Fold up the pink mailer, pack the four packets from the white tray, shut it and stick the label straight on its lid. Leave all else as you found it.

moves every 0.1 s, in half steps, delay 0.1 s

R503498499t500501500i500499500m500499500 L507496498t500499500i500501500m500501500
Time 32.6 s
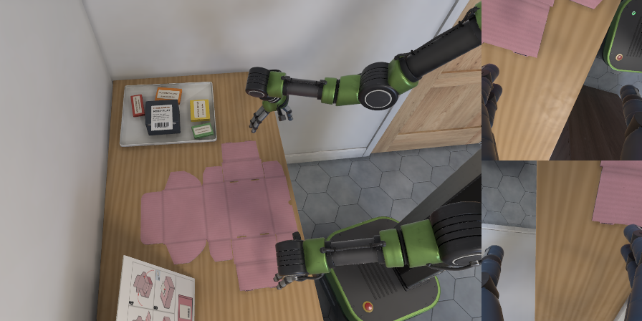C558 R541755450500600500406500467126t500425646i512574647m488574647e607679423 L557756315500600500594500533126t500575645i512426647m488426647e615656308

R487502484497506503500t500509500i500491500m500491500 L503494493501492503500t500491500i500509500m500509500
R461508462491516507500t500512500i500488500m500488500 L499490480506482507500t500488500i500512500m500512500
R436512433483528511500t500511500i500489500m500489500 L496484466508468512500t500489500i500511500m500511500
R420512407478538513500t500510499i500490499m500490499 L491480456513458516500t500489500i500511500m500511500
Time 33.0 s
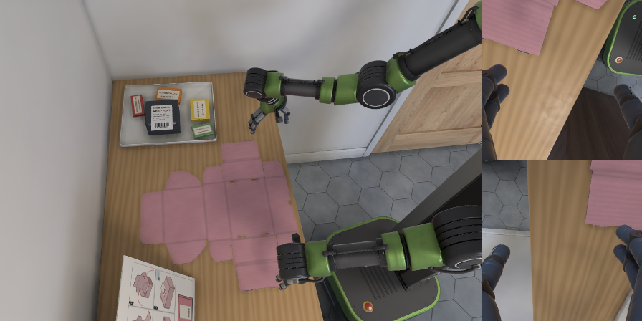C558 R538757447498600497404497471112t500435646i512564647m488564647e605677423 L556755314498600501592501538113t500566646i512436647m488436647e617658307

R415504386475548514500t500511500i500489500m500489500 L490478447514448518500t500489500i500511500m500511500
R419494370475554516500t500511500i500489500m500489500 L487476444516442521500t500489500i500511500m500511500
R431480360473560515500t500512500i500488500m500488500 L484474440517438522500t500489500i500511500m500511500
R446468355471562515500t500511500i500489500m500489500 L483474438517436524500t500489500i500511500m500511500
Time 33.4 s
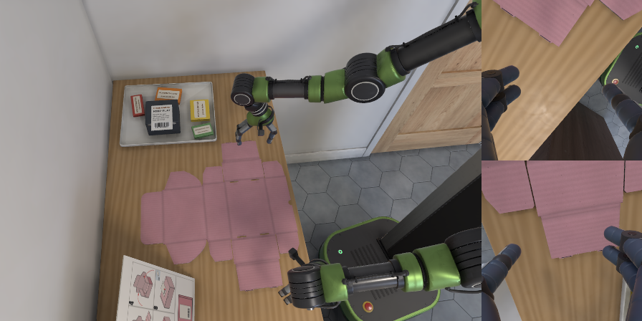C558 R524758429488598487401488497088t500447646i512552647m488552647e594670422 L553752306487599507578506563088t500553646i512448647m488448647e628669301

R462458353470564512500t500511500i500489500m500489500 L483474438519436524500t500489500i500511500m500511500
R475454353470564510500t500512500i500488500m500488500 L485474439519436524500t500489500i500512500m500512500
R483454354469564508500t500512500i500488500m500488500 L483474438519436522500t500489500i500512500m500512500
R487454354468564505500t500512500i500488500m500488500 L483474438517436522500t500488500i500512500m500512500
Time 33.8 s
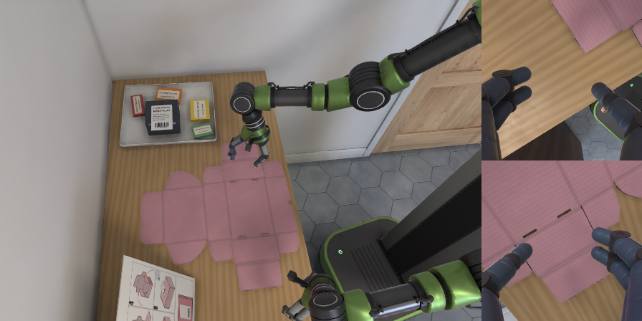C558 R516752406476595479407483533061t500460646i512538647m488538647e596673417 L550748296472596509551506586062t500540646i512461647m488461647e638676296

R491458355465564502500t500512500i500488500m500488500 L483476438517436522500t500488500i500512500m500512500
R493462356464564499500t500503499i500497499m500497499 L482476440517436524500t500494500i500504500m500504500
R497464357464564499500t500511497i500491498m500491498 L482474442517438524500t500492498i500507499m500506499
R499466358464562499500t500502499i500498499m500498499 L482474442517438524500t500495500i500505500m500505500
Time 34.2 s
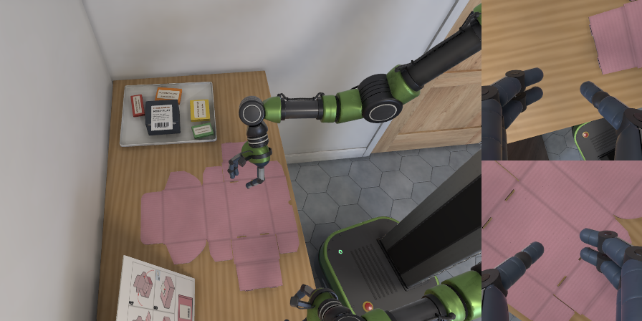C558 R514746386467591474422489562039t500471646i512528647m488528647e604678411 L547745288461592507522502598040t500529646i512472647m488472647e647680293

R503468358464562499500t500511498i500492499m500492499 L484476442517438524500t500492498i500506499m500506499
R505468358461562500500t500500501i500498501m500498501 L484476442517436524500t500485496i500512497m500512497
R506474384468550500500t500505499i500496499m500496499 L486480454514448520500t500497499i500503499m500503499
R506482427478532500500t500512496i500490497m500490497 L492486471t500504502i500499501m500499501
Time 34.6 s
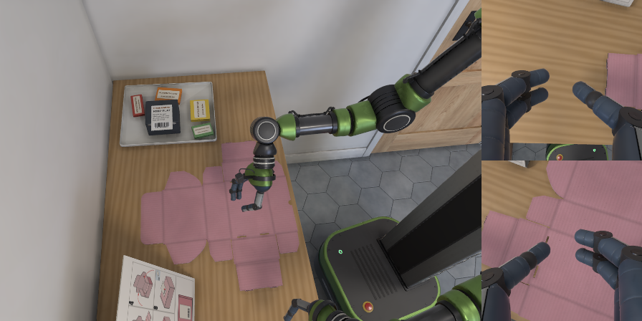C558 R513741361457585470451506587027t500478644i512522646m488522646e612682406 L543740277447585498483492598020t500517643i512481645m488480645e654683293

R505490465t500498501i500501501m500501501 Lt500508503
L500498496501494503500
hold
hold
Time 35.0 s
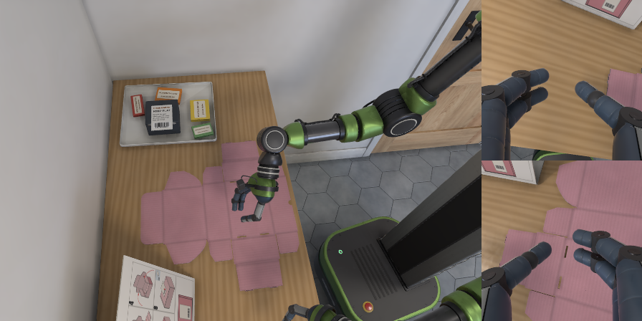C558 R513739354454583469460512591026t500478645i512521646m488521646e616684404 L541739275444583495474488596029t500524646i512478647m488478647e657684294

Ri500501500m500501500 L504498501
hold
hold
R504496501
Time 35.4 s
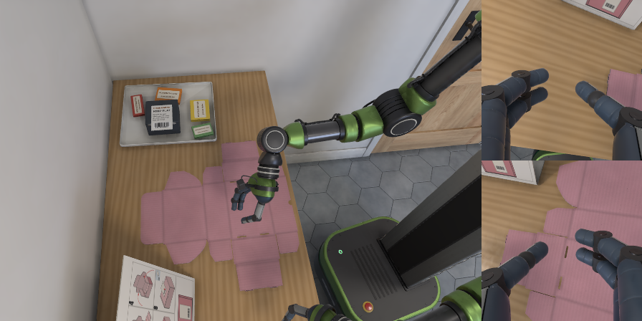C558 R513739354454583469460512591029t500476645i512523647m488523647e616684404 L542739275444583495474488596029t500524646i512478647m488477647e657685294

hold
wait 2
B501499499
B505491491
B513479477
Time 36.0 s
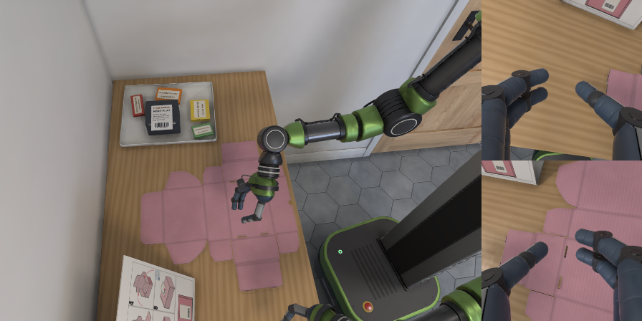C558 R513739355454583469460512591030t500476645i512523647m488523647e616684404 L541739275444583495474488596029t500524646i512478647m488477647e657685294

B520466464
B525457456
B526453453
B525456456
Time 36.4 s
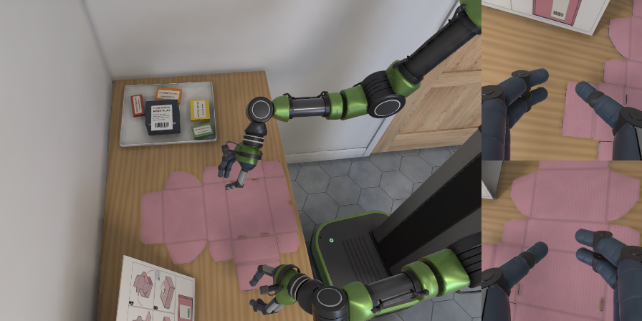C558 R499739386451583475471512595030t500476645i512523647m488523647e608683421 L518739304444583502485488598029t500524646i512478647m488477647e638684307

B520465464
B513478476
B504492489
hold
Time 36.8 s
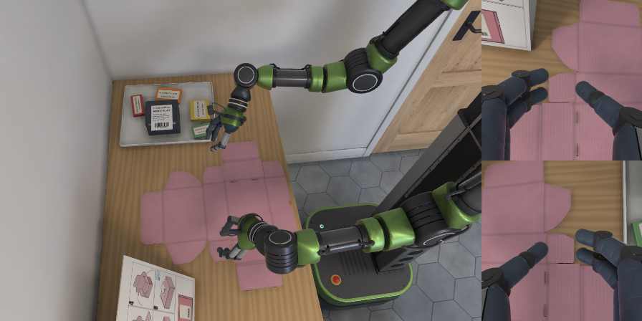C558 R490740417449583478480513597030t500476645i512523647m488523647e603684442 L501739333445583506494489599029t500524646i512478647m488477647e620685325

hold
hold
hold
hold
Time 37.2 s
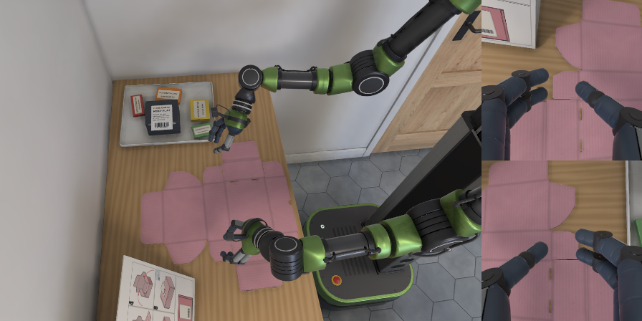C558 R492739413449583479480512597030t500476645i512523647m488523647e603684442 L503739330444583507495488599029t500524646i512478647m488477647e619685325

hold
hold
hold
hold
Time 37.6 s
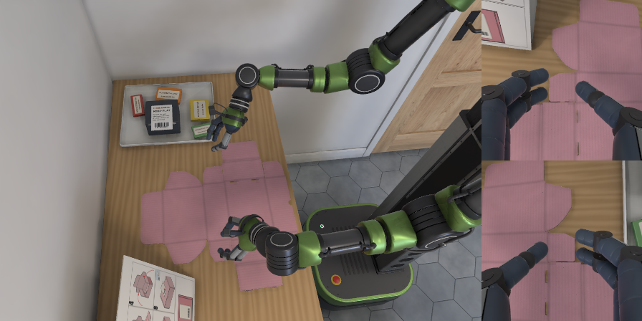C558 R491739415449583479480512597030t500476645i512523647m488523647e603684442 L502739332445583507495489599029t500524646i512478647m488477647e619685326

hold
hold
hold
hold
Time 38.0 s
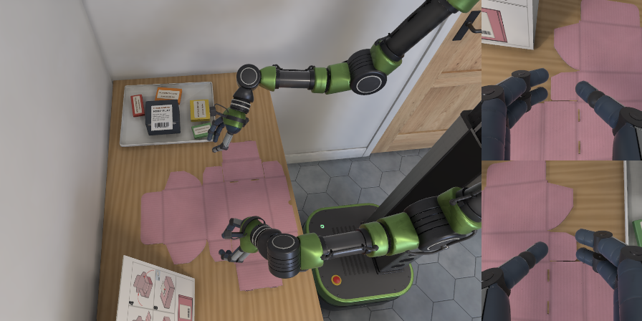C558 R491739414449583479480512597030t500476645i512523647m488523647e603684442 L502739331445583507495488599029t500524646i512478647m488477647e619685325

R504502501 L504502501
R504514500e496514500 L504514500e496514499
R504530500e496532500 L504530500e496532499
R503550499e496546500 L503550499e494546498
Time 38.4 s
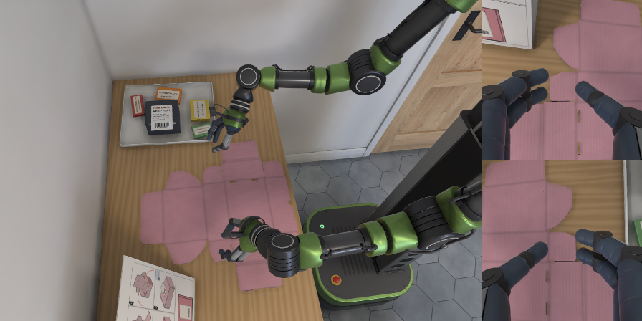C558 R491740415449583479480512597030t500476645i512523647m488523647e603684442 L502740331445583507495488599029t500524646i512478647m488477647e619685326

R500564500e494552500 L500564500e494552500
R500564500e494554500 L500564500e494554500
R502562501e496554500 L502562501e496556499
R502556501e496556500 L502556501e496556499
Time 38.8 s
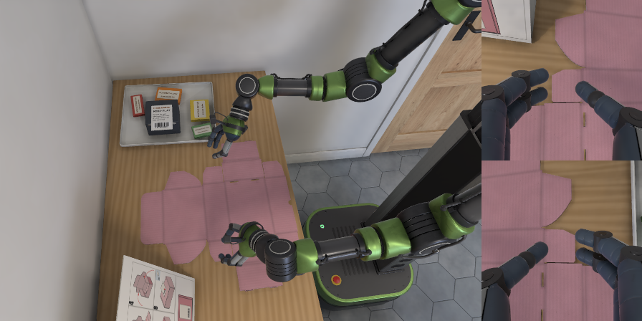C558 R491750415449583479480512597030t500476645i512523647m488523647e602692442 L502750331445583507495488599029t500524646i512478647m488477647e619693325

R504554500e496556500 L504556500e496556499
R503554499e496556500 L503554499e496556499
R503554499e496556500 L503554499e496556499
R502554501e496556500 L502552501e496556499
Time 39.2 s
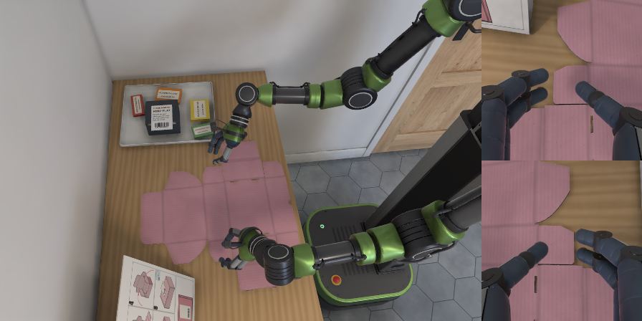C558 R491759415449583479480512597030t500476645i512523647m488523647e602701442 L502759331445583507495488599029t500524646i512478647m488477647e619702325

R502544501e498556499 L502544501e498556499
R502528501e498544499 L502530501e498544499
hold
hold
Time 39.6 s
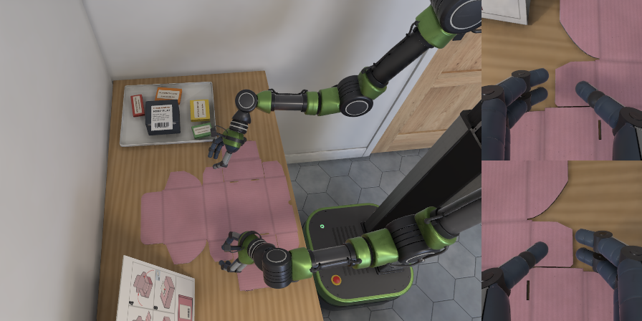C558 R491766415449583479480512597030t500476645i512523647m488523647e603710442 L502766331445583507495488599029t500524646i512478647m488477647e619711325

hold
hold
R504518500 L502516505
R506536500 L505532510
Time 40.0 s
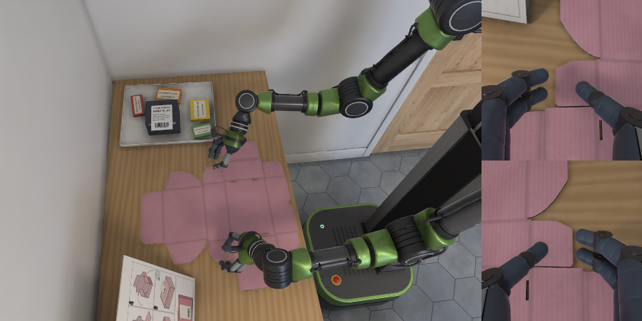C558 R491766415449583479480512597030t500476645i512523647m488523647e603711442 L502767331445583507495488599029t500524646i512478647m488477647e619712325

R509546499 L508542514501502498500
R511544498 L510542514
R512532496 L510532512
R515522495 L511522511
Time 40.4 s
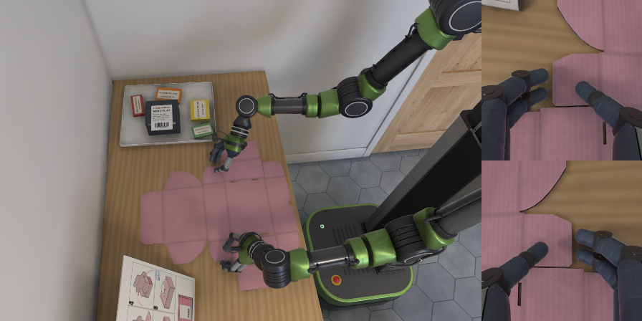C558 R492773414449583479480512597030t500476645i512523647m488523647e602711442 L503773333445583507495488599029t500524646i512478647m488477647e619712326

R517512494 L515512510
R523508491 L518508513
R520508493 L517506511
hold
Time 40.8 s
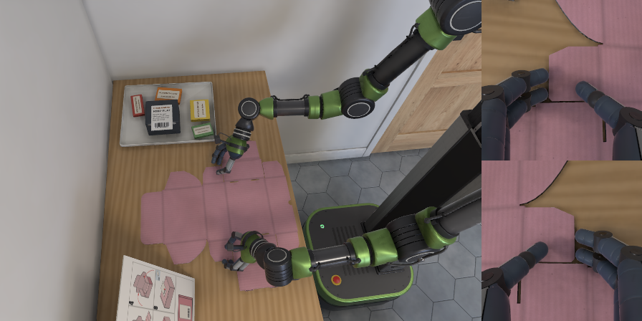C558 R494774414448583479480512597029t500476645i512523647m488522646e604712442 L505774335445583507495488599029t500524646i512478647m488478646e620712326

Rm500501501
Lm500499500
hold
Rm500502501
R510506497 L507506503m500499501
R520506497 L519504501
R536506496m500502502 L534504500
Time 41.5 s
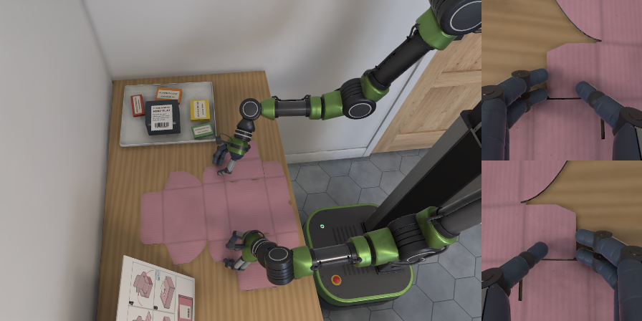C558 R495774413448583480480511597029t500476645i512523647m488522646e605712442 L505774335445583507495489599029t500524646i512478647m488477646e621713327

R556504498 L556504500m500498501
R576504497 L575502499
R600506497 L599504499
R615508497 L614504499m500496502
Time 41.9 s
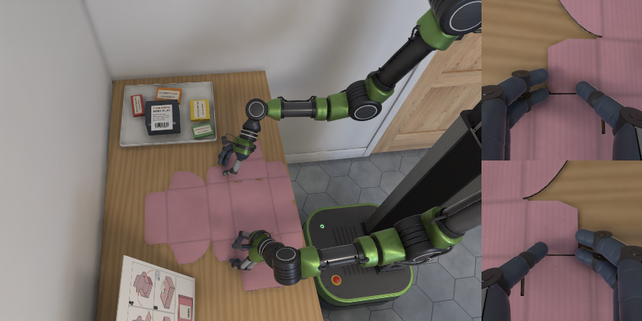C558 R501774413448583479480511597029t500476645i512523647m488522647e612715441 L512774335445583507496489599029t500524646i512478647m488479646e628715328

R619508496m500503501 L614504499
R610508497 L608504498
R591508496 L589506498
R572506497 L573506500m500497501
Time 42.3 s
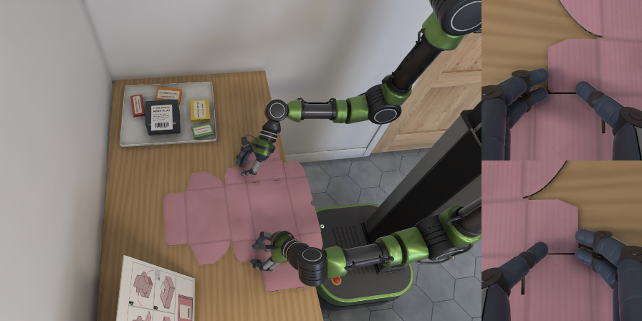C558 R518774412448583480480511597029t500476645i512523647m488522647e629718441 L528774334445583507495489599029t500524646i512478647m488477647e644718330

R557508496 L556506500
R548506499 L545506500
R535508498m500503500 L532506500
hold
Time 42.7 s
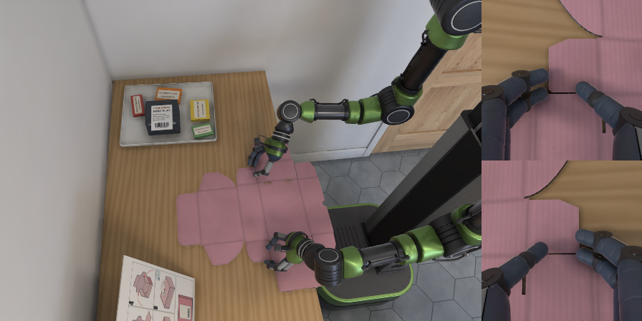C558 R527774412448583480480511597030t500476645i512523647m488523647e639719441 L538774334445583507495489599029t500524646i512478647m488477647e653719332

Lm500496500
hold
R506506500
hold
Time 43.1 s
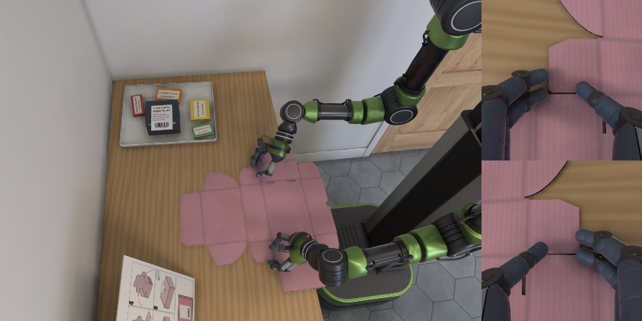C558 R529774412448583479479511597030t500476645i512523647m488523646e640719441 L540774334445583507496489599029t500524646i512478647m488478646e655719332

R506504500t500495500i500505500m500507501 L504502501t500504500i500496500m500492501
R508490497500500500500t500486500i500513500m500517501 L498490499504498500500t500510500i500489500m500484501
R514478490501502503500t500479500i500521500m500529500 L491476496507498503500i500490500m500482501
R538470480503502508500t500474500i500526500m500540498 L479470492518498509500m500483501
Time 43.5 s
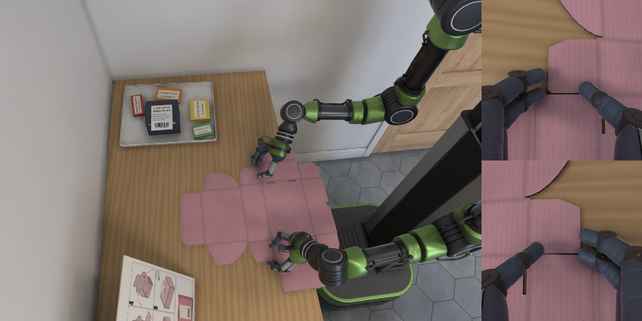C558 R530774412448583479479511597044t500469645i512530647m488530647e641719441 L540774334445583508495488599041t500530646i512472647m488471646e655719332

R569472466505502515500t500473500i500528500m500533498 L467472485530498516500m500496500
R601478449507502520500t500479500i500522499m500517499 L455476478545498523500m500504500
R623486436510502525500m500504500 L442478473557498530500m500506500
R636492426510502530500m500498501 L431482467564498533500m500505500
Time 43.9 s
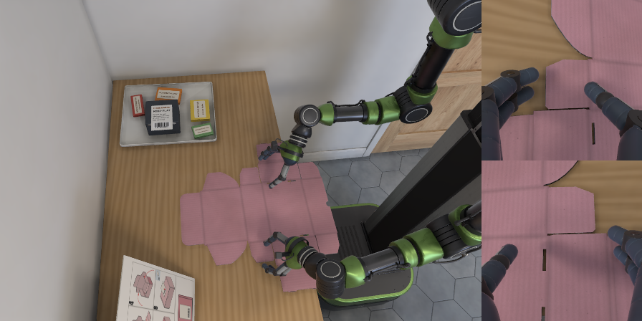C558 R540770406442580483480506598106t500439646i512559647m488566646e652718443 L534770332438576521496470595052t500534646i512467647m488463647e651719331

R637500422512502530500i500502500 L426484465567496536500
R630508423510502530500 L424490463566496536500
R615514428509500527500 L430496465561494532500
R588516444504500523500 L444500472546494524500
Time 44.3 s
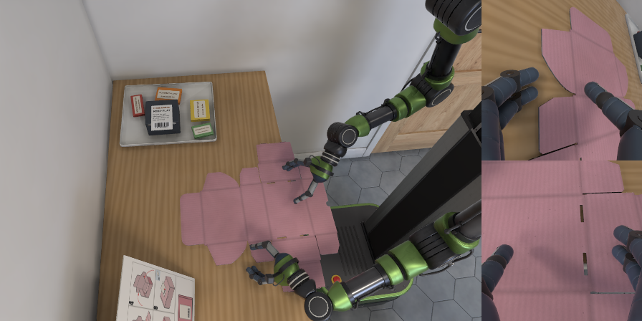C558 R561770394430571490482496598110t500437646i512563647m488563646e669713456 L522767328426551544504438579050t500534646i512467647m488466647e637717324

R561518457502498518500 L464502482532494517500
R535522475 L482502491518496509500
R520524486 L495500496509498505500
R510528495
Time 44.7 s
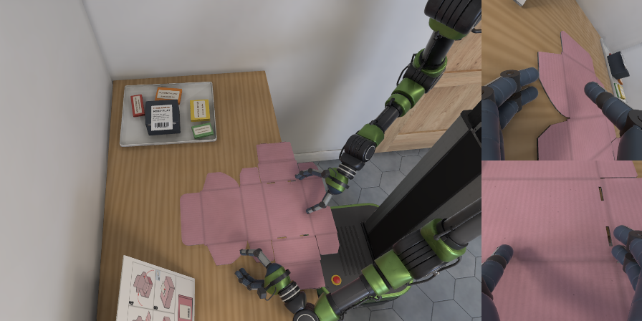C558 R570773387424565491482492598110t500437646i512563647m488563646e666710469 L515767325421536550508426566050t500534646i512467647m488466647e623713317

R505528498
R503520499
R502516501t500499500 L500500500
hold
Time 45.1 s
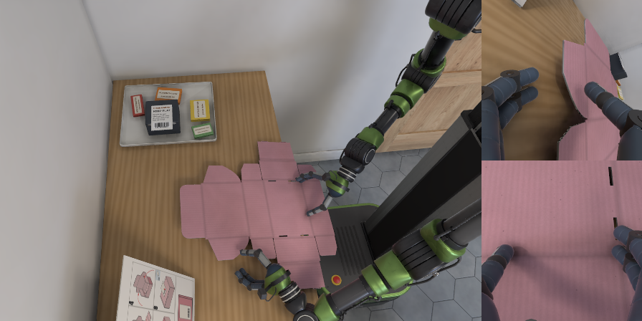C558 R571777387424564491482493598109t500437646i512563647m488563646e665711469 L515767325421535550509425566050t500534646i512467647m488466647e622712317

hold
Rt500498499
hold
hold
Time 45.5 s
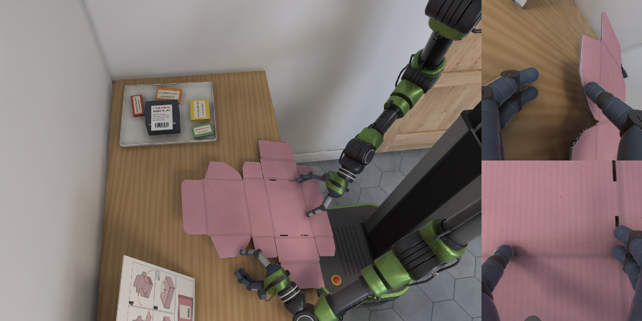C558 R571777387424564490482493598110t500436646i512563647m488563646e665711469 L515767325421535550509425566050t500534646i512467647m488466647e622712317

hold
Rt500499500
L504498501
hold
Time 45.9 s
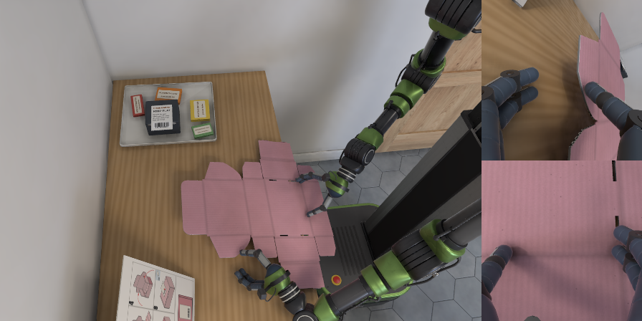C558 R571778387424564490482493598111t500435645i512563647m488563646e664711469 L515767325421535550509425566050t500534646i512467647m488466647e622712317

hold
hold
hold
L498494516500506500500
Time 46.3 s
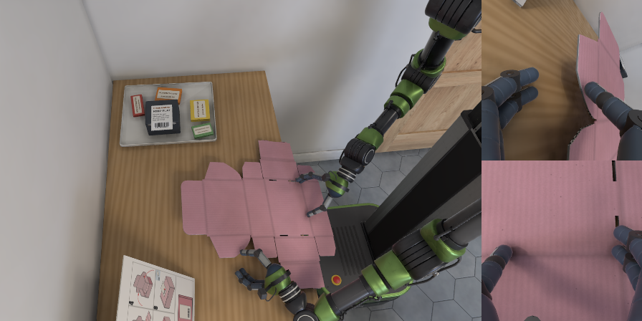C558 R571778387424564490482493598111t500435645i512563647m488563646e665711469 L516767325421535550509425566050t500534646i512467647m488466647e622712317

Rt500500501 L495490535500512500500
L490488554500520500500
L488488566500524500500
L485488572500526500500
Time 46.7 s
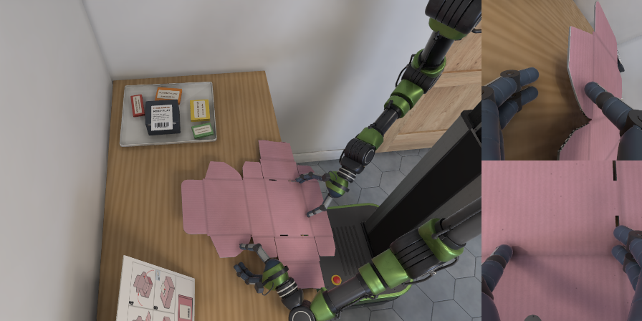C558 R571778387424564490482493598111t500436646i512563647m488563646e665711469 L515766330424535555513425565050t500534646i512467647m488466647e621712317

R500498500 L486488570500524500500
R500482500 L490488554500518500500
R498466499t500500499 L495488535
R475462497500502504500
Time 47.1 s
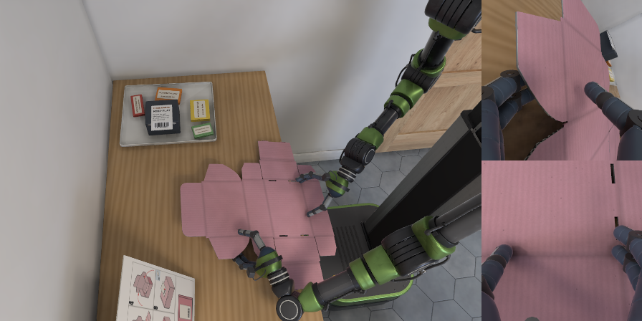C558 R571776387424564490482493598111t500435646i512563647m488563646e665711469 L512764341431535564521425563050t500534646i512467647m488466647e615709318

R451468494499502508500
R423482490498500510500
R406496488499500513500
R414510489498500512500
